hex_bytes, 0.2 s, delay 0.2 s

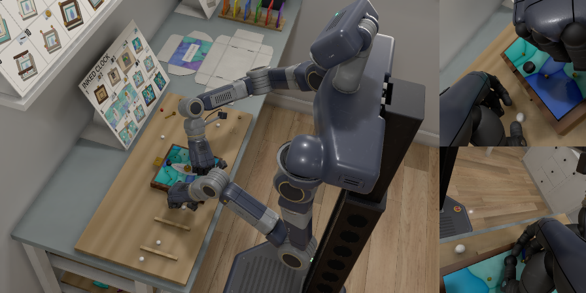R 30 1266 1022, 0 100 -1, 38 -1 -93, 6, tips 18 31 107, 18 60 108, 7 45 63, -10 43 56, -22 42 51. L -41 1289 907, 0 100 0, 88 0 -47, 15, tips 17 -26 106, 17 -68 107, 6 -43 74, -10 -40 66, -21 -39 60. Base. Camera 1330, 5 74 67, 100 -6 0

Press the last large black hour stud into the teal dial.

8007FE83580A7FB800FFF80080080080080080080080080080080080080080080080480285D800800800D9B800800800800800800800800800800800800800800800800800800
